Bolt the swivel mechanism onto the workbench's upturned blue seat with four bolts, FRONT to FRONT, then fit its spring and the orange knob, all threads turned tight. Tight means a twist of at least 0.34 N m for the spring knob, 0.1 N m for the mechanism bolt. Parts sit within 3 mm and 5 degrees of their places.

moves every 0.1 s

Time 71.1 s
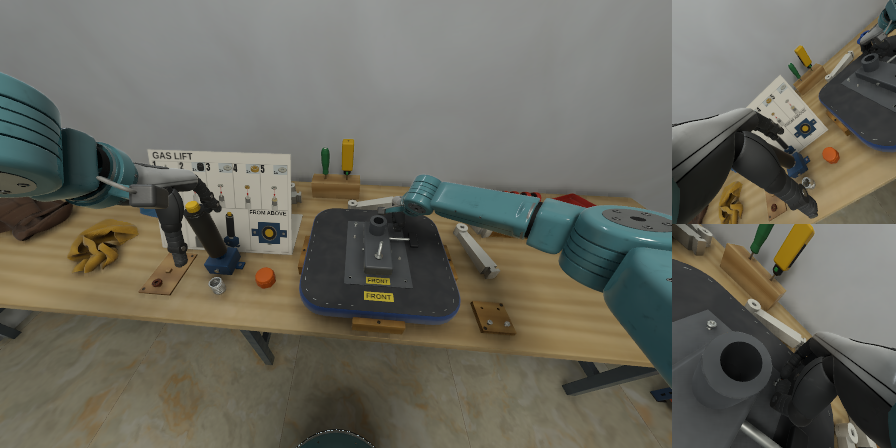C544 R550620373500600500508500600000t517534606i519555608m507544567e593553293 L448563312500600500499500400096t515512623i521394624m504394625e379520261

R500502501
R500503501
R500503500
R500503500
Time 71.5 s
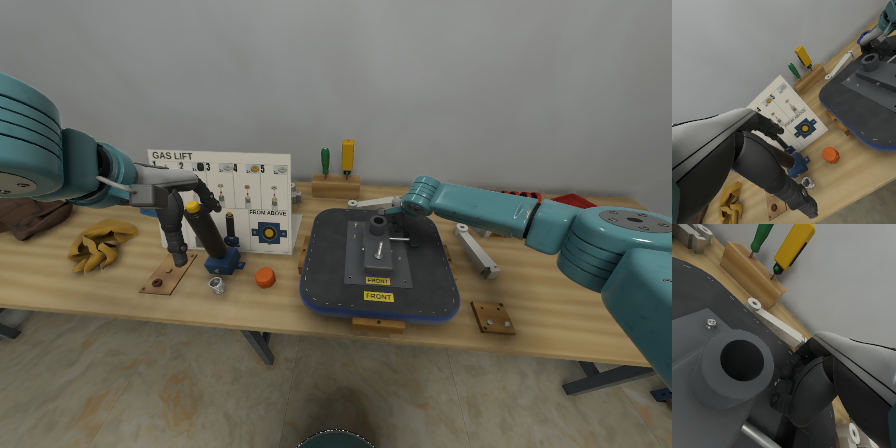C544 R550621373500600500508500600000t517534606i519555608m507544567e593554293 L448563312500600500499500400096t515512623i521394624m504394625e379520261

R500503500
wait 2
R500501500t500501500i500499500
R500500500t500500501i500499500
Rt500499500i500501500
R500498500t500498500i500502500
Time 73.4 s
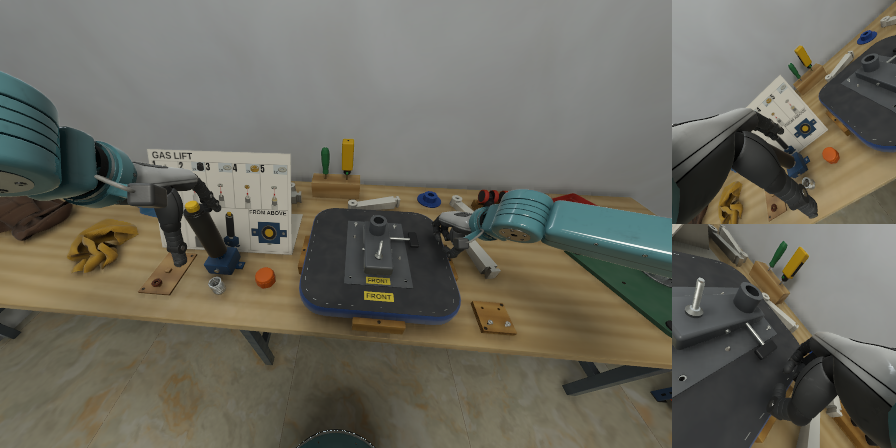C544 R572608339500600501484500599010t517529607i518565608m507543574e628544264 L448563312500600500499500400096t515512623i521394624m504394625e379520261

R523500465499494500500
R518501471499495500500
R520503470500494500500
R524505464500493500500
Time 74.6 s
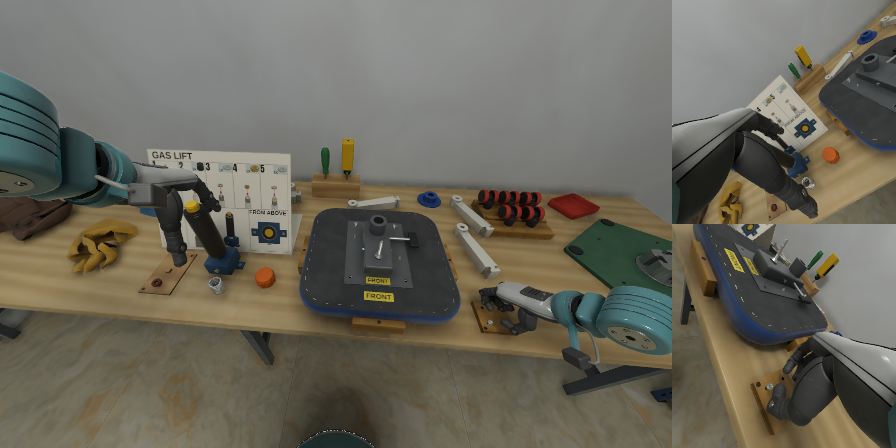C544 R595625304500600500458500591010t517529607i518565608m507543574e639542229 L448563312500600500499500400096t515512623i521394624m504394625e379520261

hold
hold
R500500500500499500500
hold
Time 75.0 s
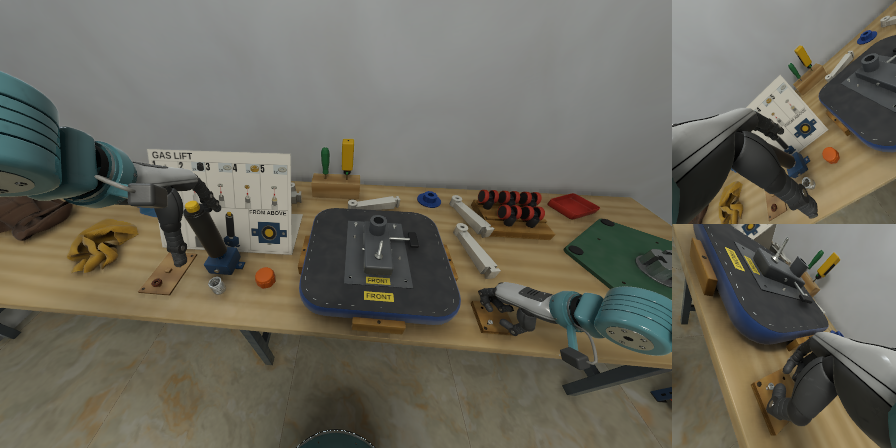C544 R595626304500600500458500591010t517529607i518565608m507543574e639542229 L448563312500600500499500400096t515512623i521394624m504394625e379520261

hold
hold
R500501501
R501503501
R501507501
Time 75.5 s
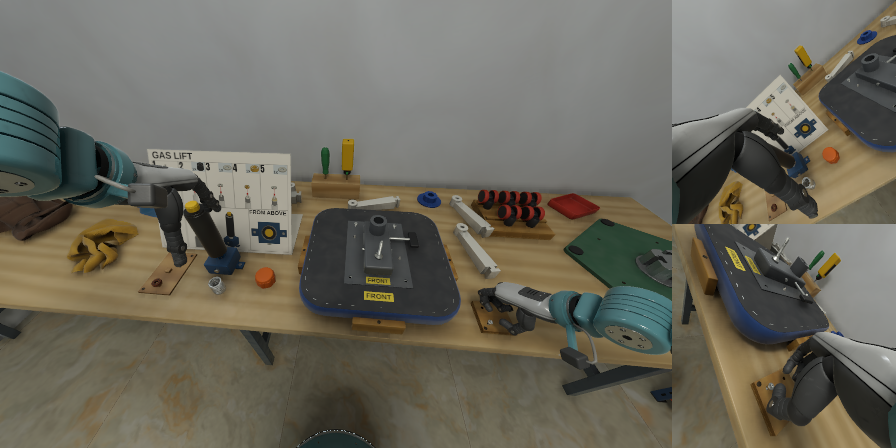C544 R595627304500600500458500591010t517529607i518565608m507543574e639543229 L448563312500600500499500400096t515512623i521394624m504394625e379520261

R500510500
R500513500
R500513500t500503500i500497500
R500510500t500505500i500495500
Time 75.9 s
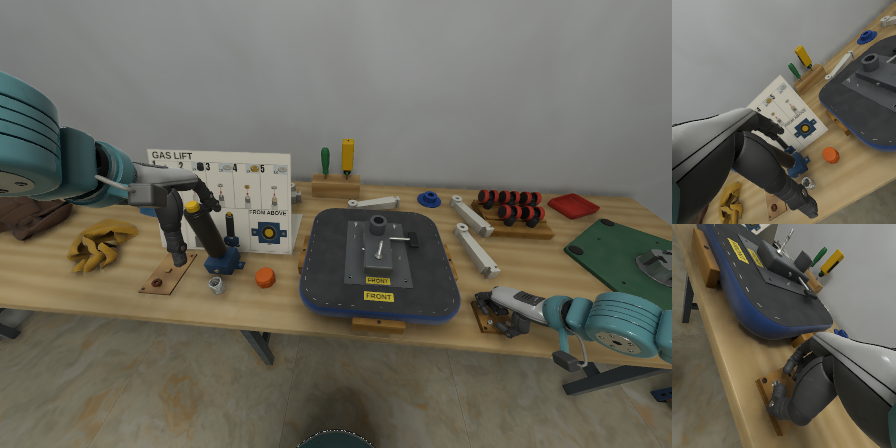C544 R595632304500600500458500591009t517530607i518564608m507543574e639544232 L448563312500600500499500400096t515512623i521394624m504394625e379520261

Ri500494500
Ri501494500
R500500500i501494500
Rt500501500i501494500
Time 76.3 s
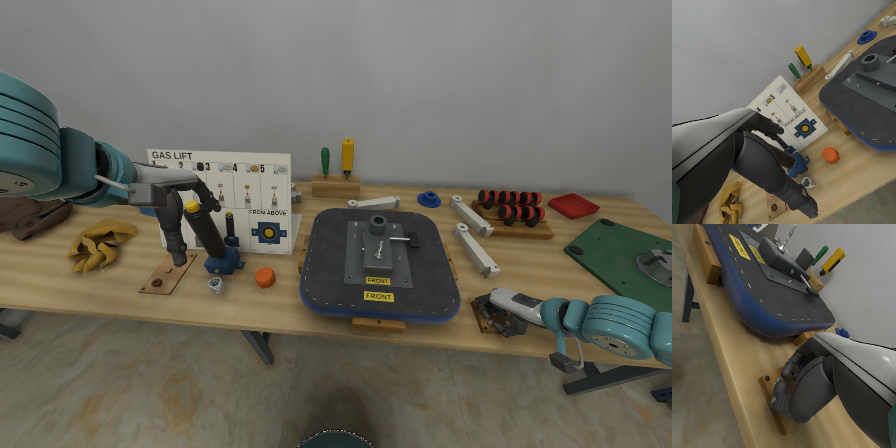C544 R595633304500600500458500591002t517534607i518558608m507543574e639544232 L448563312500600500499500400096t515512623i521394624m504394625e379520261

Rt500502499i500494499
Rt500499499i500499499
Rt501502498i501498498m500500499
Rm500500497
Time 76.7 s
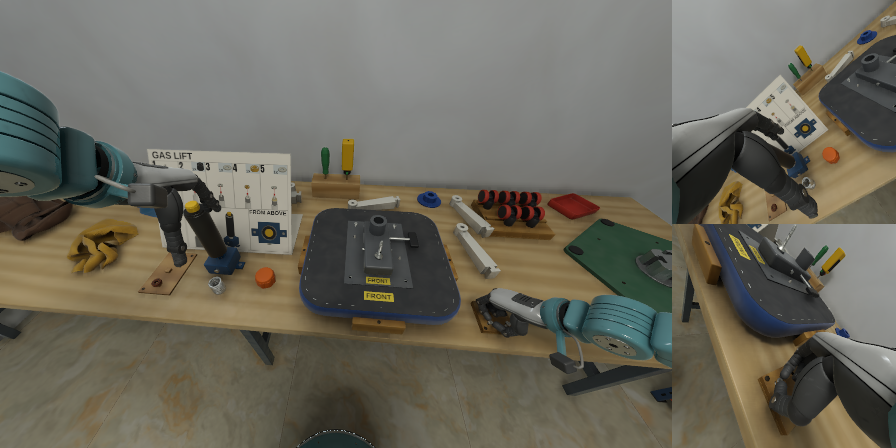C544 R595633304500600500458500591000t517534606i519554608m507543574e639544232 L448563312500600500499500400096t515512623i521394624m504394625e379520261

Rt500503499i500497499
Rt500503499m500500497
Rm500500497
Rm500500497
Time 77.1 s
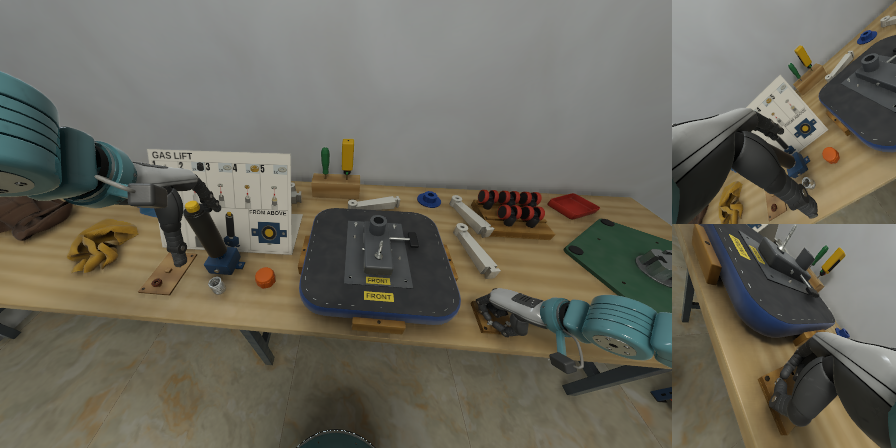C544 R595633304500600500458500591000t518534607i519554608m507544570e639544232 L448563312500600500499500400096t515512623i521394624m504394625e379520261

R500494500m500500497
R500483500
R499471502500502500500
R498461504500504500500
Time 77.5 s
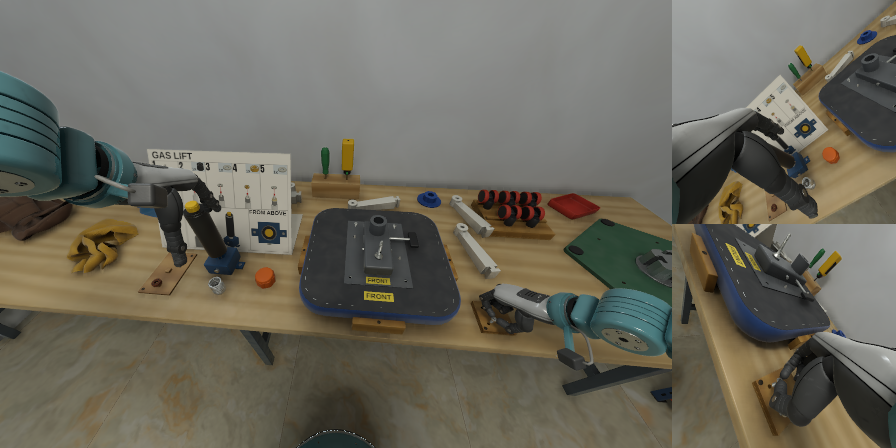C544 R595626304500600500459500591000t518534607i519554608m507544567e639542229 L448563312500600500499500400096t515512623i521394624m504394625e379520261

R494455507500506500500
R489453511500506500500
R480456514500507500500
R470462517500507500500
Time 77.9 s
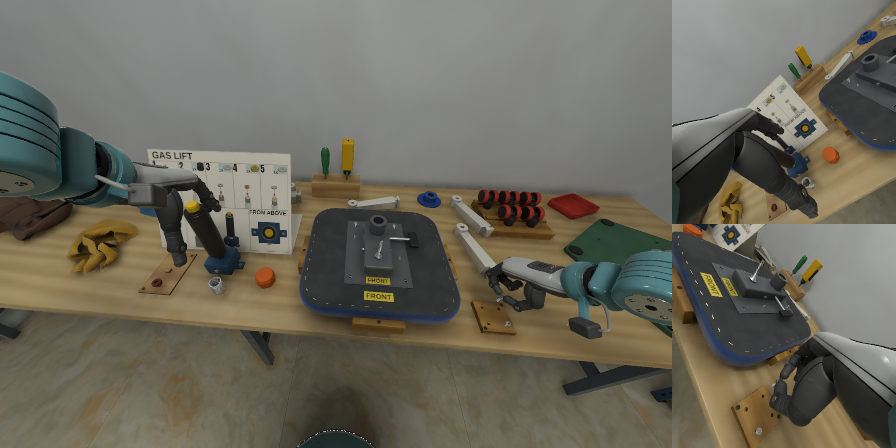C544 R590607309500600500467500594000t518534607i519554608m507544567e639540228 L448563312500600500499500400096t515512623i521394624m504394625e379520261

R463471518499507500500
R457480519500507500500e492499549
R457488517500506500500
R463493513500505500500
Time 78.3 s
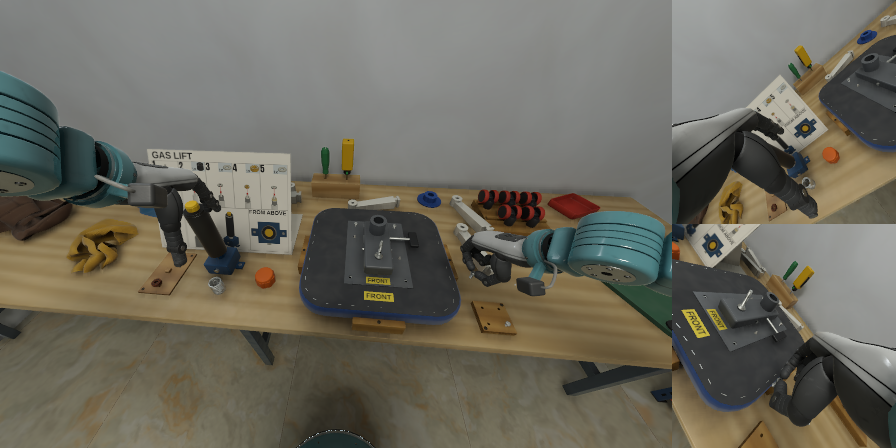C544 R575598315500600500475500597000t518534607i519554608m507544567e636540247 L448562311500600500499500400096t515512623i521394624m504394625e379520261

R465498509500505500500
R463500509501505500500
R458501510500506500500
R454500511500507500500
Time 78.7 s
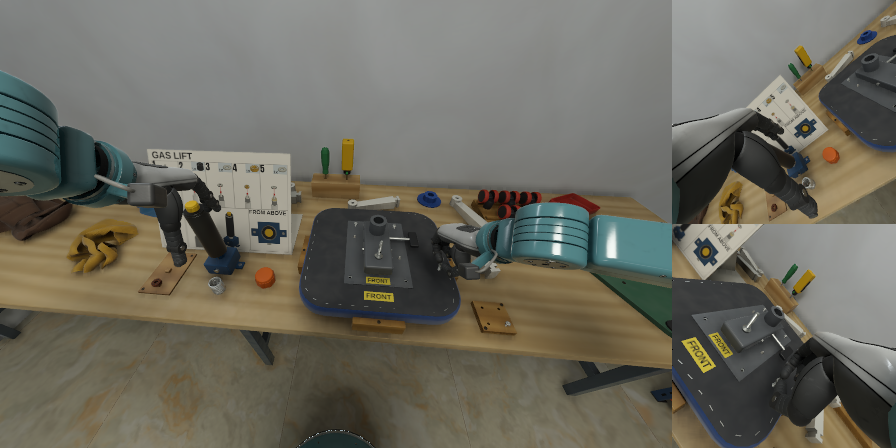C544 R560597320500600500483500599000t518534607i519554608m507544567e628541265 L448562312500600500499500400096t515512623i521394624m504394625e379520261

R456500510500506500500
R463500507500505500500e470501535
R466501507501504500500e470500530
R462502508501505500500e462501532
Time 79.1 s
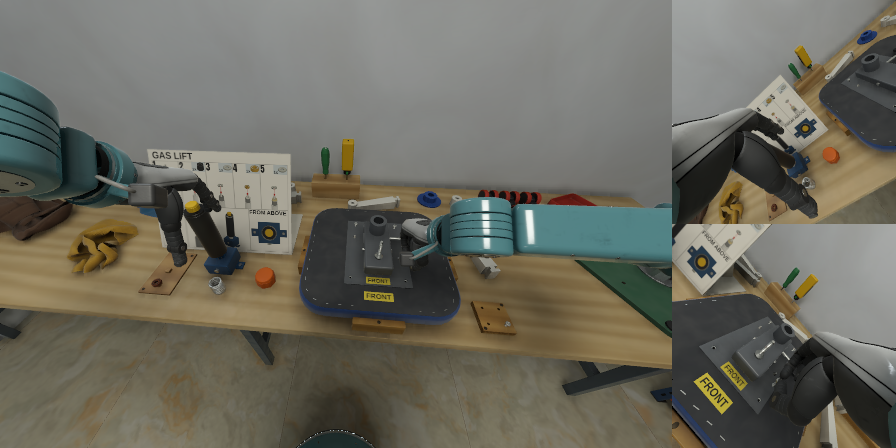C544 R543597323500600500491500600000t518534607i519554608m507544567e614542281 L448563312500600500499500400096t515512623i521394624m504394625e379520261

R455507508500506500500
R452511509500507500500
R454518508500507501500
R460528507500507501500
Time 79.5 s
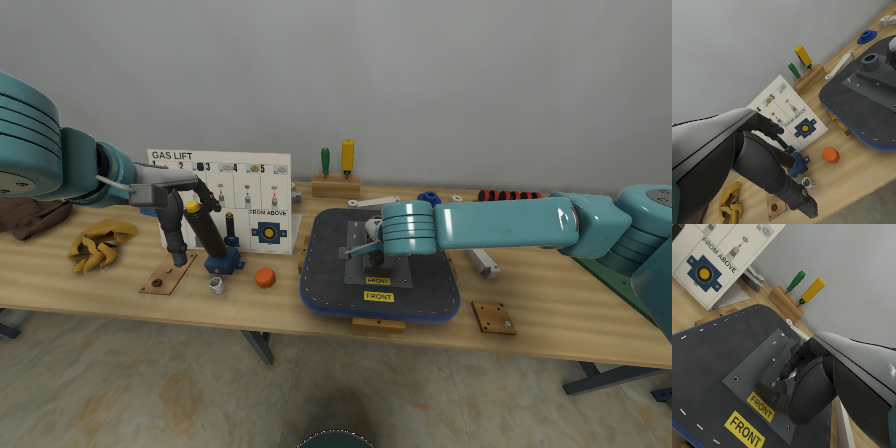C544 R522602327500600500502500600000t518534607i519554608m507544567e594547294 L448563312500600500499500400096t515512623i521394624m504394625e379520261

R471532505500506500500e465518511
R485529502500504500500
R495519501501503500500
R499510500
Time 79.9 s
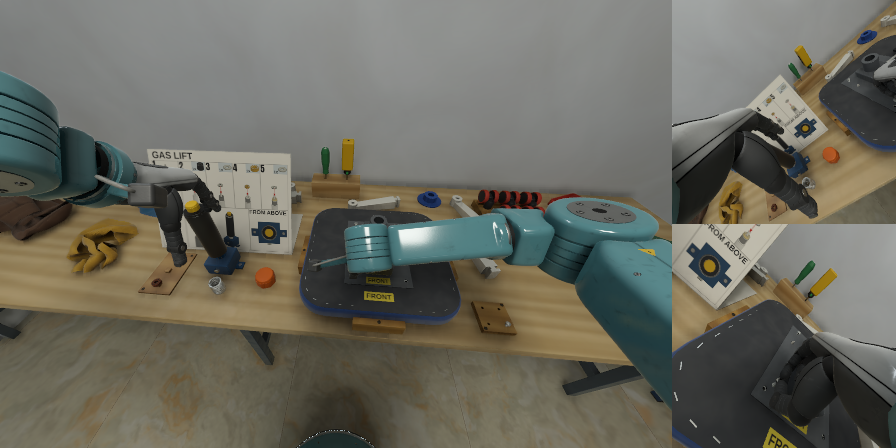C544 R514613329500600500509500600000t518534607i519554608m507544567e584553297 L448562312500600500499500400096t515512623i521394624m504394625e379520261

hold
hold
hold
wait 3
R500502500
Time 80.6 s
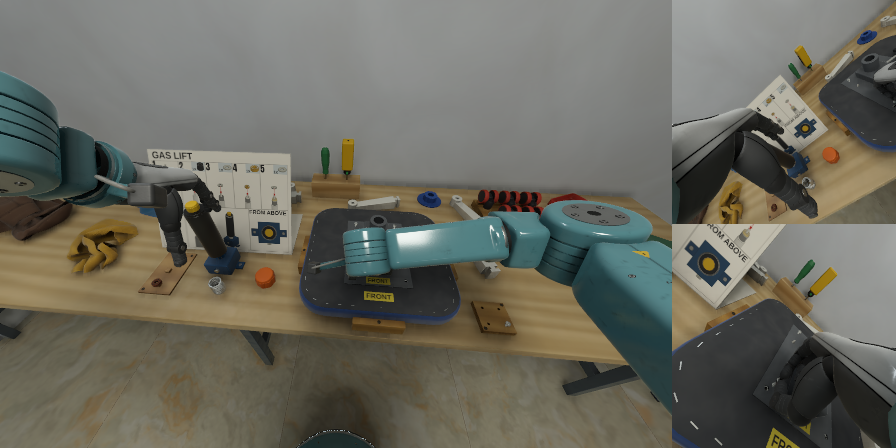C544 R514614329500600500509500600000t518534607i519554608m507544567e584554297 L448562312500600500499500400096t515512623i521394624m504394625e379520261

R499505499
R499507499
R499507499
R500508500
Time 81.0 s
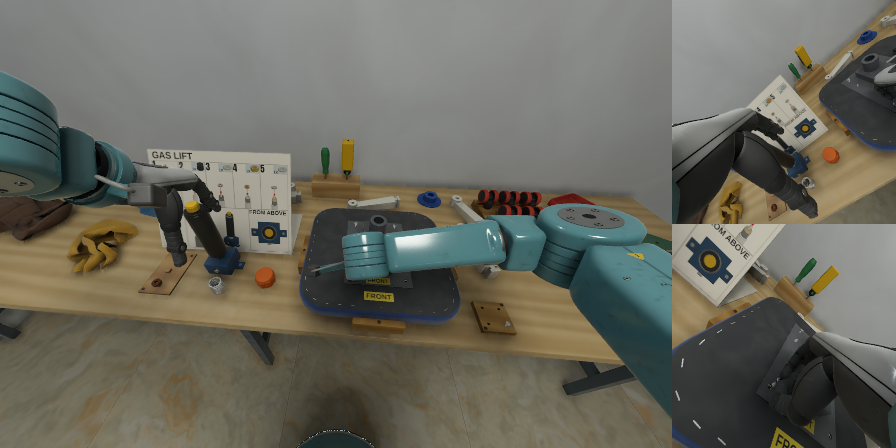C544 R513616329500600500509500600000t518534607i519554608m507544567e583555296 L448563312500600500499500400096t515512623i521394624m504394625e379520261

R500507500
R500504500
hold
hold
